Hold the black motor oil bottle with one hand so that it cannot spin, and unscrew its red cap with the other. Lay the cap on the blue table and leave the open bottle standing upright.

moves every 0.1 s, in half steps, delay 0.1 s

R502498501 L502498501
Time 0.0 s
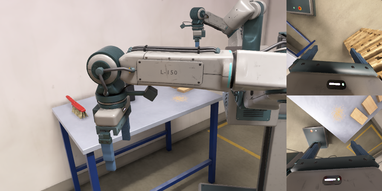C523 R576590619500600500522500598110e648572660 L480590375500600500478500402110e569542359

R502494501e500496500 L502494501
R502484501e500486500 L503482499e500484500
R503468499e497472501 L503466499e500470500
R503452499e503450499 L503450499e500452500
R503436499e519412486 L502434501e500438504
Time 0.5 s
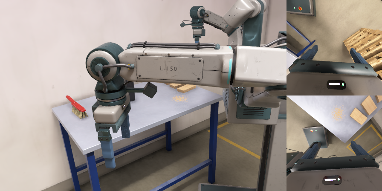C523 R576587619500600500522500598110e648570660 L480588375500600500478500402110e569540359

R503428499e527396481 L502428501e500432506
R502426501e525396480 L503428499e500430506
R503432499e513418490 L503432499e501436503
R502436501e503434497 L503436499e500438500
R502438501e501438498 L502436501e500438500
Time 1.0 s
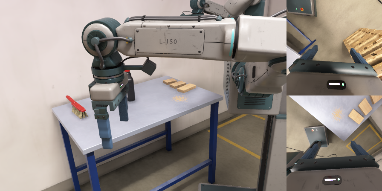C523 R576574619500600500522500598110e651553658 L480575375500600500478500402110e569528360

R502438501e503436499 L502436501e499438502
R502438501e501438498 L502436501e500440500
R503440499e499442502 L504438500e500440500
R503440499e497446503 L503440499e500442500
R503446499e484468513 L502446501e499446497
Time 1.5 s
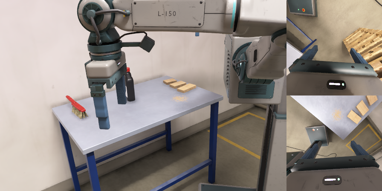C523 R576563619500600500522500598110e652541657 L480563375500600500478500402110e569516360

R502458501e469498522 L502458501e498458495
hold
hold
hold
hold
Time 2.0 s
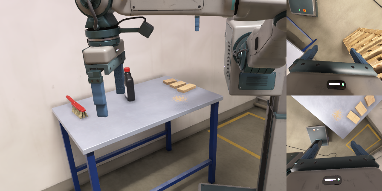C523 R576557619500600500522500598110e648538660 L480557375500600500478500402110e569509359

hold
R491502496488510497500 L499510508506510507500
R475510492474522494500 L494524519513520512500
R452520485457538489500 L485542537522534520500
R431528478446550484500 L479554552528546527500
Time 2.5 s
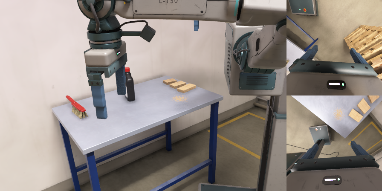C523 R574557618502600493528506596110e646539661 L479559376497600504473503404110e569512357

R411538474435564480500 L469562571531558534500
R397546471427574477500 L464564587533564541500
R389556470424580473500 L460558603531568545500
R382562471423584471500e442622521 L458552614530570549500e457690484
R381566475425586467500e463588511 L455540622525570551500e440698504
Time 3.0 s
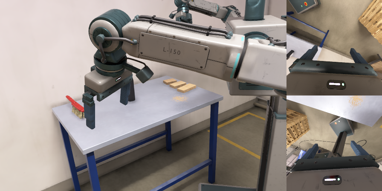C523 R556566613502586449567536564110e638546664 L473571391480594528436509423110e568538349

R382570478426586465500e476574505 L451534625522568552500e426702522
R384570478425586461500e483588500 L449526624517564552500e416690541
R385572481426584459500 L448520621515562554500
R388572484424582458500 L444516622510558554500
R390574490422580457500 L441512623509556553500
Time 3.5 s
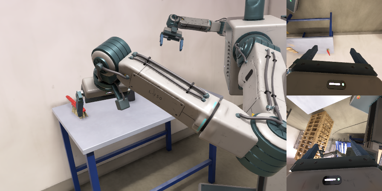C523 R534580608482554418595531499110e632565665 L463578414468579552409490459110e555574352

R395572494420578457500 L436510621505552552500
R400570496417576455500 L433510617501548550500
R406566498414574456500 L428512613497544549500
R410564502412570457500 L426512612494540545500
R415560506411568459500 L423516609492538542500
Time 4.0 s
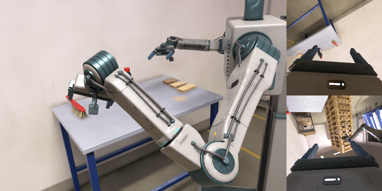C523 R514593607449518416583487447110e631593659 L449581436463567565409460490110e536601372

R419556512407564462500 L421518608491534537500
R424552517404562465500 L422522606487532531500
R429548521401560468500 L423524605484528528500
R436544524399558472500 L426526606482526523500
R443540529398556475500 L430528608481526520500
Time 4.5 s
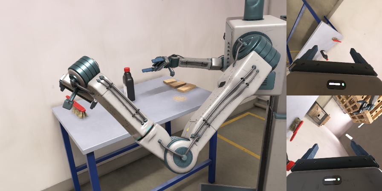C523 R498605610419489442549433444110e633619644 L434585457464563568421440513110e518613401

R452536532395554481500 L436532610479526515500
R457534536393552487500 L439532611478526512500
R464532539393552493500 L447534614475528509500
R470534542394550496500 L456532614474528506500
R480530539405546500500 L466528605474526505500
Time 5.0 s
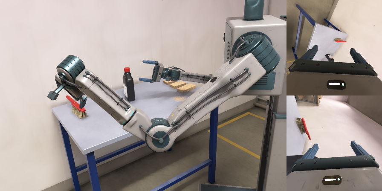C523 R488612617404474488527404491110e631641621 L421592478470570565431437536110e507613430

R486528533419538503500 L476524592476522501500
R492524529429534505500 L483520579478520502500
R497524529427536509500 L488520583476522501500
R495530533417542514500 L490520598472528499500
R497536533406548518500 L498520611464534498500
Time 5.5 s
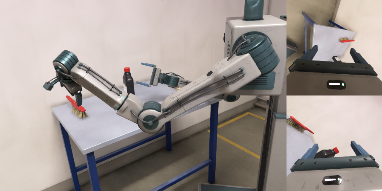C523 R485618623407476527532412535110e625652601 L416597496479579557439444556110e501607451

R498542532401552520500 L505520621460538499500
R498548527398554523500 L515516623455542499500
R498550521399556526500 L524510622451544497500
R495554513401558525500 L535504616449546499500
R489556506406558524500 L540498607447546498500
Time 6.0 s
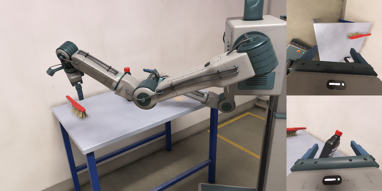C523 R484627629425496567560454565110e611658578 L417601519493593537457464583110e498593474

R482554501416556520500 L544492594449544499500
R478550500427552515500 L541488575454540501500
R478540502442544511500 L537486556461534501500
R478530502455536505500 L530486538470526501500
R484520502469524502500 L522488524478518500500
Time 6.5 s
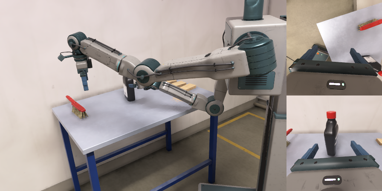C523 R480637630451528582585495553110e591656566 L424600535500600507482493598110e501577493

hold
hold
hold
R501496498500502500500
hold
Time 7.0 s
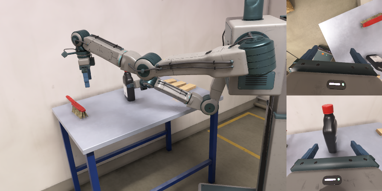C523 R479639631457537583589500546110e584654566 L426599538500600500488500599110e502572497

hold
hold
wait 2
R503494499 L506494496
hold
hold
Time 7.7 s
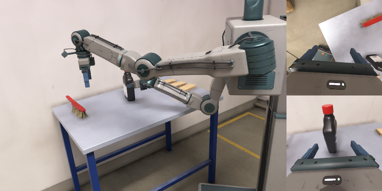C523 R479639631458537583589500545110e583654566 L426599538500600500487500599110e502572497

hold
L503498497
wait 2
R487500505500504500490
R472504515498508499500
R454512533498512499500
R447520550498512499500
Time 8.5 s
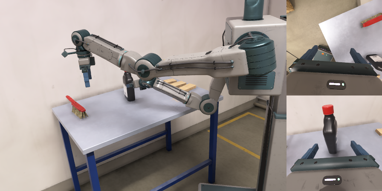C523 R477639631459537583590500544110e582653567 L426599537500600500487500599110e502573497

R449526566
R456530575
R466528573500502500500
R474524563
R482518549
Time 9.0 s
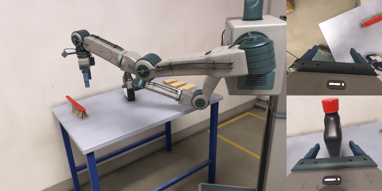C523 R468644643464537585592500539100e573649577 L426599538500600500487500599110e502573497

R486512535
R492506520
hold
hold
R502496501500500500460
